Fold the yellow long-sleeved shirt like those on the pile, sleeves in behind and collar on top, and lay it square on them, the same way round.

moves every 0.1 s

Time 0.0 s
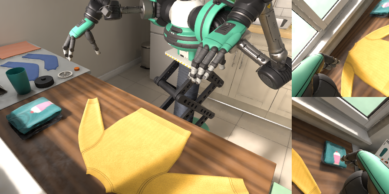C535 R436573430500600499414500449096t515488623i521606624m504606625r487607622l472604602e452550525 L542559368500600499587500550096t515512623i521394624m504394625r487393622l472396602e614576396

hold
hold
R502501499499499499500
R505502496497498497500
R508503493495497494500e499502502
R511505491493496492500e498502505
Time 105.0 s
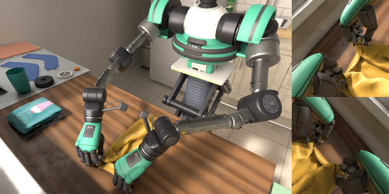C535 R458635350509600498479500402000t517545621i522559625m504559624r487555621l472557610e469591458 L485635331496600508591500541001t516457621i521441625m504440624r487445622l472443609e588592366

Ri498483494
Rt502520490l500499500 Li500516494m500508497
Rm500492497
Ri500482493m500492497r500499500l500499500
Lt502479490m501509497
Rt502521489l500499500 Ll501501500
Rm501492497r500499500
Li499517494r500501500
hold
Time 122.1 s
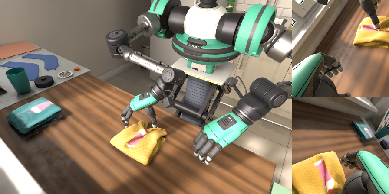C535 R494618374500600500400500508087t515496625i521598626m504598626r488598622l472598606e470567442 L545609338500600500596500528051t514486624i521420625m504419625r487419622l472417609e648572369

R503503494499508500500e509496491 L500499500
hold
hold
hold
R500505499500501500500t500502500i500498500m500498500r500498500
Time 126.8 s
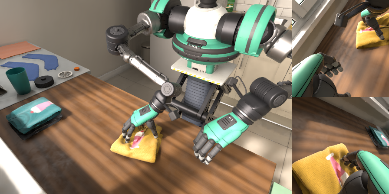C535 R494632372500600500402500481096t515492624i521603625m504602626r488603621l473598605e469563442 L545609338500600500596500528051t514486624i521420625m504419625r487419622l472417609e648572369

R499500500500489499500
R499500500500489500500
R499501500500489500500
R500501500500488499500
R500500500500488499500
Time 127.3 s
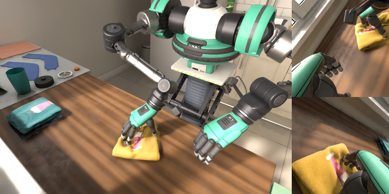C535 R494632372500600500408500460096t515492624i521602625m504602626r488603622l473598605e465562446 L545609338500600500596500528051t514486624i521420625m504419625r487419622l472417609e648572369

R499500500500490500500
R499501500500494500500
R500501500
Re500496500
hold
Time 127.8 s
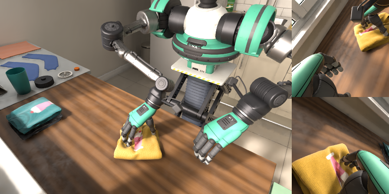C535 R494632372500600500412500452096t515492624i521602625m504602626r488603622l473598605e463560447 L545609338500600500596500528051t514486624i521420625m504419625r487419622l472417609e648572369

hold
Rm500500499
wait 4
Rt499500500m500500501
Rr500500499
R500500500500499500500
R500500500500494500500
R500501500500489499500
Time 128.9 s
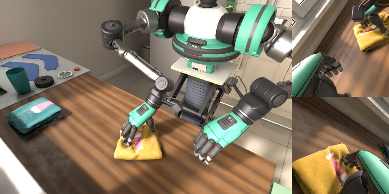C535 R494632372499600500414499449096t515491624i521602625m504602625r488603621l473598605e463560448 L545609338500600500596500528051t514486624i521420625m504419625r487419622l472417609e648572369

R499501500500487499500r500500501
R499500500500487500500
R499500500500486500500
R499501500500486500500
R499501500500486500500
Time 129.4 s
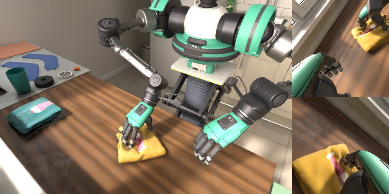C535 R493632372499600500430499429096t515491624i521602625m504602625r488603622l473598605e459558453 L545609338500600500596500528051t514486624i521420625m504419625r487419622l472417609e648572369

R499500500500487499500e494494508
R499500500500487499500
R499501500500486500500
R499500500500486500500
R500500500501487499500
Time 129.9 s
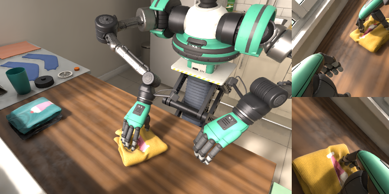C535 R493632372499600499448499415096t515491624i521602625m504602625r488603622l473598605e456556458 L545609338500600500596500528051t514486624i521420625m504419625r487419622l472417609e648572369

R499501500501487499500
R499501500500486500500
R500501500500486500500t500500499
R500500500500487500500m501501499
R499500500500487499500e497494505
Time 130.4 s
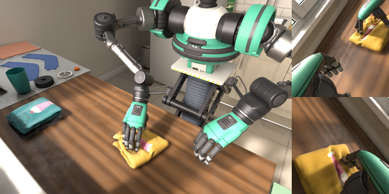C535 R493632372499600500473500404095t515492624i521602625m504602625r488603622l473598605e453555462 L545609338500600500596500528051t514486624i521420625m504419625r487419622l472417609e648572369

R499501500500486499500i501500500
R499500500500486500500t500501501
R499500500500487500500t500502501
R499500500500487500500t500503501i501499500m499500501
R499501500501487500500
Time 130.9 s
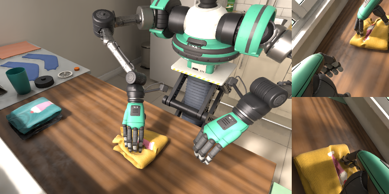C535 R492632372500600499499499400095t516493624i521603625m505603625r488603622l473599605e452552464 L545609338500600500596500528051t514486624i521420625m504419625r487419622l472417609e648572369

R499501500501486500500t500503500
R500500500500486499500
R499500500500487499500e501491499
R500501500501487500500t499500500i500499501
R500500500501486501500t499500500
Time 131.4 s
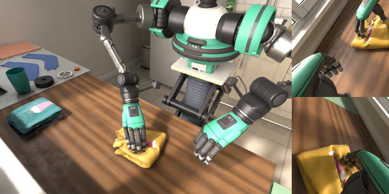C535 R492632371500600500524500403092t516496624i522603625m504602625r488603622l473599605e452548464 L545609338500600500596500528051t514486624i521420625m504419625r487419622l472417609e648572369

R500501500500486500500l499503499
R499500500500487500500
R499501501500487500500
R499501500500486500500m501500500
R499501500501486500500
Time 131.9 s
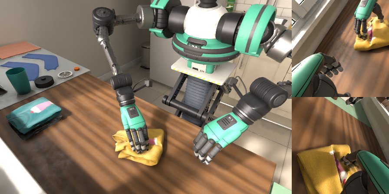C535 R492632371500600499548499412092t516496624i521602625m504602625r488603622l472602604e452551464 L545609338500600500596500528051t514486624i521420625m504419625r487419622l472417609e648572369

R500501501501486500500
R500501501500486500500
R499501500500486500500i500499500
R499501500501487500500
R500501500501487500500m500499499
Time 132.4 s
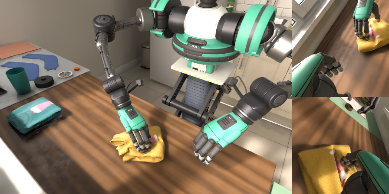C535 R491632371501600500568499427091t516496624i521602625m504602625r488603622l472602604e452558464 L545609338500600500596500528051t514486624i521420625m504419625r487419622l472417609e648572369

R500501501500486501500
R499501501500486501500e504505493
R499501500501486500500
R500501500501486500500m500501501
R499501500500487500500
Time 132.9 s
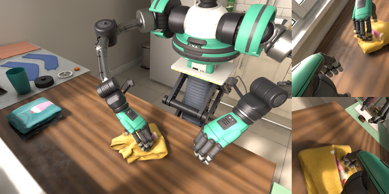C535 R491632371501600500585499447091t516496624i521602625m504602625r488603622l472602604e455562461 L545609338500600500596500528051t514486624i521420625m504419625r487419622l472417609e648572369

R499500500500487501500
R499501501501486501500
R500501500501486501500
R499501500500487500500
R499501500500487500500
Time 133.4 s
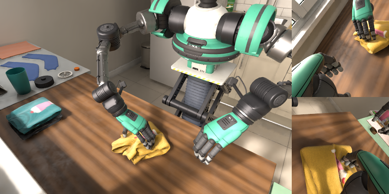C535 R491632371501600499595499470091t515496624i521602625m504602625r488603622l472602604e458565456 L545609338500600500596500528051t514486624i521420625m504419625r487419622l472417609e648572369

R499501500501487501500e508499487
R500500501501491501500m501500500
hold
hold
hold
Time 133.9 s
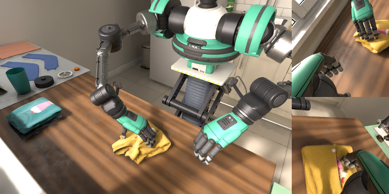C535 R491632371501600500598499483091t515496624i521602625m504602625r488603622l472602604e460564452 L545609338500600500596500528051t514486624i521420625m504419625r487419622l472417609e648572369

R500499500500502501500
R500497500500504501500t500497500
R499495500500505500500t500494500m500503500r500502500l500502499
R499492500500505500500t500497500i500498501m500501500r500500499l500501500
R500488500500504500500t500498500i500500501m500501500r500501500
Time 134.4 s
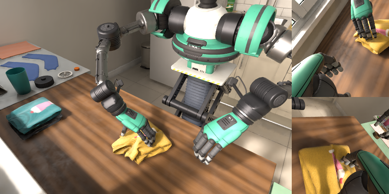C535 R490629371500600500597500475096t515491624i521601626m504604625r488603621l472602603e459563454 L545609338500600500596500528051t514486624i521420625m504419625r487419622l472417609e648572369

R499485500500504500500t500501500m500499500r500499500
R499481501500505500500i500501500
R498479501500505500500i500501500m500498500r500498500
R497480501500506500500t500504501m500499500r500495500l500496502e495487507
R497483501500506500500t500508502i500498500m500498500
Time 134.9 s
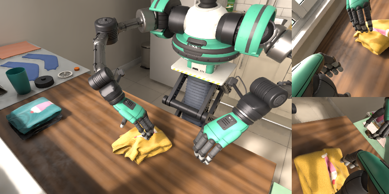C535 R489619372500600500594500466093t515494624i521601626m504602625r488600622l472600605e456558458 L545609338500600500596500528051t514486624i521420625m504419625r487419622l472417609e648572369

R496488502500507500500t500501500m500498500r500499500l500500501
R496492502500508499500t500503501i500501500r499500500l500500501
R495493502500509499500t500496499i500505499m500498500r500501500l500501499
R494493503500510500500t500501499i500503498m500496500r500498500l500498501
R493493504500511500500i500500499l500501500
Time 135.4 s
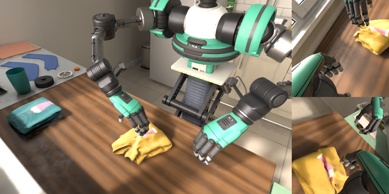C535 R486615373500600500587500451087t515496625i521599626m505598625r487598622l472599605e453555463 L545609338500600500596500528051t514486624i521420625m504419625r487419622l472417609e648572369

R493494504500512500500t500502499i500497499m499497500r500497500l500497502
R492494505500513500500t500502500i500499500
R490495505500514500500t500508501i500495501m500497500r500497500l500496502e494489515
R489495506500515500500t500502500i500497500r500498500l500499500
R489495506500515500500t500503500i500498500m500499500r500497500l500497501
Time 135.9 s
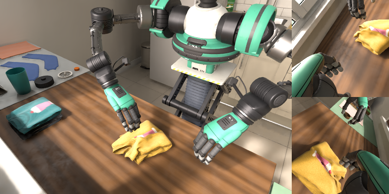C535 R481612376500600500571500429077t516502625i521594626m504594625r487594622l472594607e449550471 L545609338500600500596500528051t514486624i521420625m504419625r487419622l472417609e648572369

R489495507500516500500t500511500i500495500m500497500
R488496507500517500500t499502500i500497500m500496500r500496500l500499500
R487496507500517500500i500499500m500499500
R487497507500517500500t500502500i500499500m500498500r500496500l500501500
R487497507500518500500t500500499m500498500r500498500e498487515
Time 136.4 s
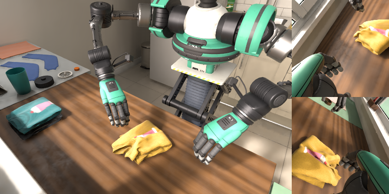C535 R475610379501600500548500412071t515506625i521591626m504591625r488590622l473589609e447546480 L545609338500600500596500528051t514486624i521420625m504419625r487419622l472417609e648572369

R487497507500518500500t500501500i500499500m500499500r500497500l499500500
R487497507500517500500t500510500i500494500m500496500
R487498508500517501500t500502500i500497500m500495500r500497500l500497500
R487498508500518501500i500497500
R487499508500518500500t500502500i500499500m500499500r500497500l500498500
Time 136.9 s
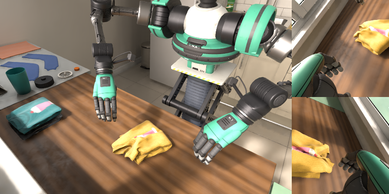C535 R467609383500600500512500401061t515510625i521586626m504585625r488586622l473587609e447541487 L545609338500600500596500528051t514486624i521420625m504419625r487419622l472417609e648572369

R487499507500518500500t500510499i500496500m500499500l500499500
R488499506500516500500t500501500m500498500e501493505
R493499504500510500500t500502500m500497500
Rt500494500m500498500
R500501501t500496500
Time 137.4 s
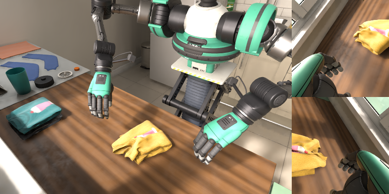C535 R463609386500600500493500400055t515513624i521583626m504583625r488584622l473586609e447539490 L545609338500600500596500528051t514486624i521420625m504419625r487419622l472417609e648571370

hold
R500500499500499500500t500501500i500498500m500498500r500497500l500497500 L497500500500501500500t501499500r500502500l500502500
R502502497499494500500t500505500m500499500 L483500504499507501500i500501500m500502500
R503504494498489500500t500502500m500498500r500498500l500499500 L467500507499513503500t500498500i500502500m500503500r500503500l500502500
R503506492497487500500t500503500i500498500r500497500l500498500 L459501509499515503500t500496500m500501500
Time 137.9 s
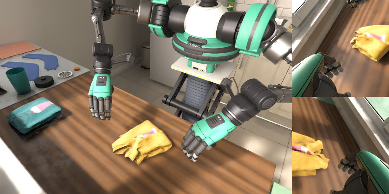C535 R464610384500600498504498400052t515514624i521581626m504581625r488581622l473583609e447540489 L536609340497600500599503515048t515485624i521422625m504422625r487421622l472419609e641578368

R503506492496487500500t501509499i500494499m500496499r500495500l500496500 L459502509499515503500t500498500i500502500m500502500r500502500l500502500
R503506492496487500500t500503500i500495500m500495500 L461503510500516504500t500497500i500502500
R504506492497487499500t500506500i500496500m500497500r500496500l500496500 L463503510500516504500t500493499i500504499m500503499r500502500l500502500
R504507493497487499500t499500500r500498500l500499500 L465503508500515504500t500499500i500501500m500501500
R503508493497487499500r500497500l500497500 L467504507500514504500t500496500i500503500m500502500r500502500l500502500
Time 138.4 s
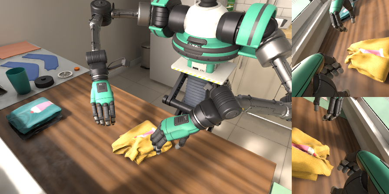C535 R466614379502600492529491405040t515520624i521575626m504577625r488575622l473578609e446545486 L515611345492600502599509485040t515479624i521425625m504424625r487424622l472422609e620588364

R503508493497488499500t500504499i500496499m500497499r500498500 L470505507500514504500t500502501i500501501
R504508493497489499500t500501500i500498500m500498500r500498500 L472506507500514503500t500498500i500501500m500501500
R504508493497489499500t500501500m500500501l500499500 L474505506501513503500t500502500m500501500
R503509493497490498500t500505499i500497499m500499500l500499500 L477506506501512504500t500501500m500501500r500501500l501501500
R503509494497491498500t500498500i501500500m499500500 L479507505501512504500t500501500
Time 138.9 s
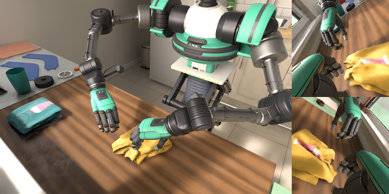C535 R468619375507599487547485413034t515524623i521571625m504575625r488573622l473575609e447554482 L500615348486599506591515461039t515480624i521426625m504426625r487425622l472423609e603591364

R503510494497491499500t500502500i500498500m500498500r500499500l500499500 L481507505501512503500l500501500
R503510494497491499500t500498501i500501501m500498500 L483508505501511502500i500501500m500501500
R503510495498492498500t500501500i500499500m500499500 L484510504501511502500
R503510495498493498500t500499501i500501500m500498500 L486510503501510503500
R503510495498493499500e502509491 L489510503501509503500
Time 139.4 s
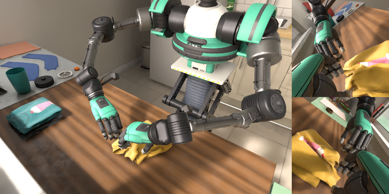C535 R469623372512598485559480421034t515523624i521571625m504573625r488572622l473574609e448562478 L492619350484598511581520445038t515480624i521427625m504427625r487426622l472424609e590590365

R502507497 L494506502
L499502501500502500500
R500498500499500500500 L500498500
hold
hold
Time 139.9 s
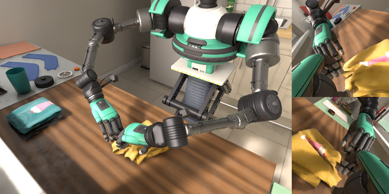C535 R470625371513598483562479424035t515522625i521572625m504572625r488572622l473574609e449563476 L490621351483598512578521441038t515480624i521427625m504427625r487426622l472424609e587591365

R500506499
R500512499501500500500
R500513499
R499510500
R500509500501500501500
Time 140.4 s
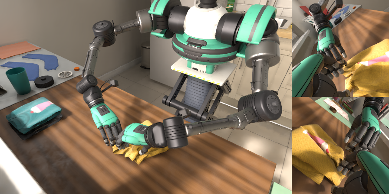C535 R470630371513598484562480424035t515522625i521572625m504572625r488572622l473574609e449566475 L490621351483598513578521441038t515480624i521427625m504427625r487426622l472424609e587591365

R500509500
R500508500
R500507500501500501500
R501506500
R501504500
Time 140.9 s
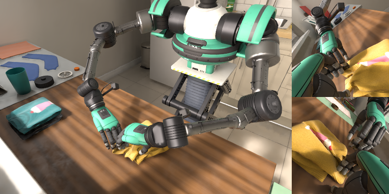C535 R470634371511598486562482424035t515522625i521572625m504572625r488572622l473574609e450567474 L490621351483598512578521441038t515480624i521427625m504427625r487426622l472424609e587591365

R500505500
Ri500499500 L500500500
Rt500500499
hold
R501504501500500500500t499502500i500498500m500497500r500498500l500497500
Rt500504500m500499500r500494500l500494500
R501504500t501511498i500495499m500498499r500495500
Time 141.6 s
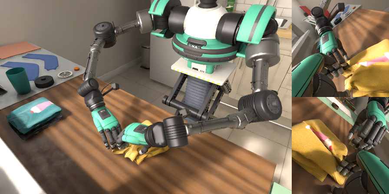C535 R470634371511599486562483424032t515523624i521570625m504570625r488569622l472571609e450567473 L490621351483598512578521441038t515480624i521427625m504427625r487426622l472424609e588591365

Rt502521495i500490498m500496499r500496500l500496500
R501503499499500499500t502521494i500490497m500495498
R501501499t502519493i499489497m500493498r500497500l500497500
Rt501515494i499489497m500493498r500496500l500496500
R500500500499500499500
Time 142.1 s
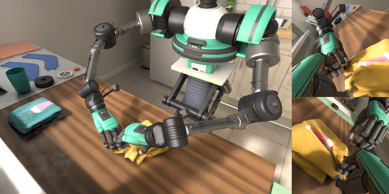C535 R470635370511598486562482424000t517546618i520561623m504562623r488564622l472566609e451568473 L490621351483598512578521441038t515480624i521427625m504427625r487426622l472424609e588591365

Rt501510496i500489497m500495500r500497500l500497500
R500501500t501511495i500488496m500496500r500497500l500497500
R501501500t501512495i500487496m500495499r500497500l500497500
R501501499t501513495i500486496r500497500l500497500
R501501499499500500500t501514494m501495499r500497500l500497500
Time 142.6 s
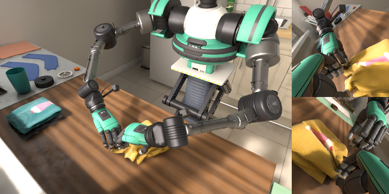C535 R470635370512598485562480424000t518547619i521560625m504558623r488558622l472560609e451569473 L490621351483598512578521441038t515480624i521427625m504427625r487426622l472424609e588591365

R501501500499500499500i499485495
R501502500t500515492i498484494m501494498r500498500l500498500
Rt500516492r500498500l500498500
hold
Rm500495498
Ri500483494r500499500
hold
Rt501517492l500499500
R500501500m500494498 L500501500r500501500l500501500
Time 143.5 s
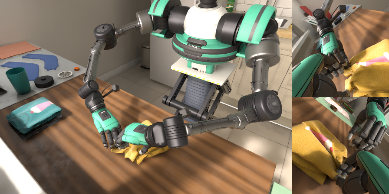C535 R471635370513598484561479424000t517546620i520560625m504557624r488555622l472557609e451569474 L490621351483598512578521441038t515480624i521427625m504427625r487426622l472424609e588591365

R500500501 L498506499499500499500t500499500
R499499502i500482494r500499500 L497512498498500497500
R498498503500501500500t501518491i500482493l501499500 L497513499498500497500
R499497503i500481493m500494497r500499500e498494503 L497512499498500498500
R499496502500501500500r500499500 L498512500498500498500
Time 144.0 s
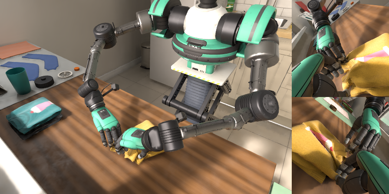C535 R470635371513598484561479423000t517546620i520560626m504556624r488554622l473555609e450568475 L489627350487599510579516440037t515479624i521427625m504427625r487427622l472425609e585591366

R499495502l500499500 L499511500498500498500
R499497503500501500500t501519491m501494498r500499500 L499510500
R499497502 L499509501499500499500
R499496502500501500500i499480493 L499508501499500499500
R499496502t501519490r500499500l500499500 L500507501
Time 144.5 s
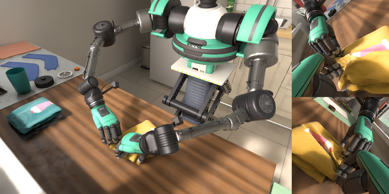C535 R469632372513598483559479422000t518547621i520561626m504555624r488552622l473554609e449566477 L488632350490599508579513440037t515479624i521427625m504427625r487427622l472425609e584592367

Rm500494497 L500504500
R500499501t501520490m500494497r500499500l500499500
Ri500479492
Rr500499500l500499500
Rt502521489m501493497
Lt500498500i500502500m500502500r500503500l500503500
L500499501t500496500m500501500r500505500l500505500
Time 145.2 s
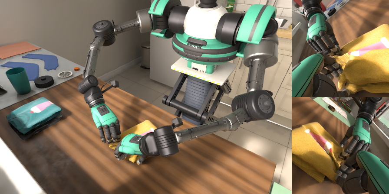C535 R469632372513598483559479422000t517547621i518560626m504554624r488551622l472553609e449566477 L488633350490599508579513440036t515479624i521427625m504427625r487427622l472426609e583592368

L499499501t501486497i499507499m500503499r500505500
L499499500t502476493i499512497m500506498r500504500l500504500
L499498500t503473490i499515496m500509498r500503500
L499498501t502480493i500512497m500508499r500503500l501504500
L499499501i500509498m500506499r500504500l501504500
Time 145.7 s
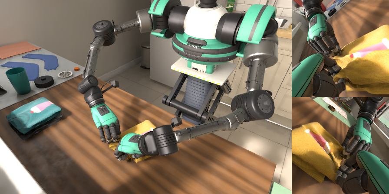C535 R469632372513598483559479422000t517547621i518560626m504554624r488551622l472553609e449566477 L488633350490599508579513440002t517454618i520439623m504437623r487434622l472432609e583592368

L499500501t501489496i500510497m500505499r500505500l500505500
Lt501488495i500512497m500506499r500505500l500504500
Lt501487494i500513496r500504500l500504500
L500500501m500506499r500503500l500503500
L499500501501500501500t501485493i499514495m501506498r500503500l500503500
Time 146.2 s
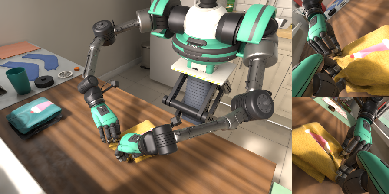C535 R469632372513598483559479422000t517547621i518560626m504554624r488551622l472553609e449566477 L487633351490599508579513440000t517455619i521439624m504439624r487441622l472439609e583592368

L499500501m501507498
Lt501484493i499515495l500502500
L499500501r500501500
Lm500507497r500501500
Lt501483492i500517494r500502500l500501500
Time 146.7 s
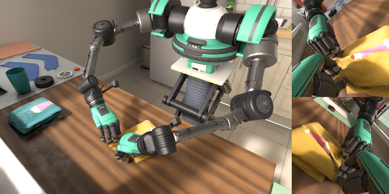C535 R469632372513598483559479422000t517547621i518560626m504554624r488551622l472553609e449566477 L487633351489599508579514440000t517454620i521439625m504440624r487444622l472442609e582592368

Lm500508497
Ll500501500
Lt501482491r500501500l500501500
Ll500501500
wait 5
Li498517494
hold
Li499518493m500508497l500501500
R500499500500501500500 L500499500t501481491r500501500
R500495501500502500500 L500495499501502502500m501508497
